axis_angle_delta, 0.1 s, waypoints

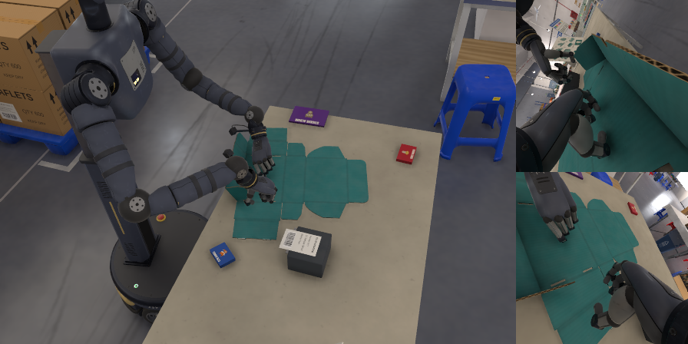R 511 -180 69, -13 -10 -99, 81 56 -17, 26, tips 15 19 110, 16 75 110, 6 43 72, -10 40 64, -21 39 58. L 508 21 1, 39 -13 -91, 4 99 -13, 24, tips 11 -20 105, 17 -75 108, 6 -43 74, -10 -40 66, -22 -39 60. Base. Camera 734 -1204 1264, -15 69 -71, 99 14 -7

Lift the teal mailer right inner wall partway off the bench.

right position: 0.6 -0.8 -0.2; rotation: -0.09 0.16 0.98 5.3; gripper: 3.4; thumb: 0.0 -0.6 -0.1; index: -0.1 0.5 0.0; middle: 0.0 0.0 0.2; ring: 0.0 0.0 0.2; little: 0.0 0.0 0.2
left position: -0.1 0.5 -2.1; rotation: -0.64 0.71 -0.29 1.7; gripper: 3.1; thumb: 0.7 0.9 0.1; index: 0.0 0.0 0.0; middle: 0.0 0.0 0.0; ring: 0.0 0.0 0.0; little: 0.1 0.0 -0.1
base: 0.0 0.0 0.0
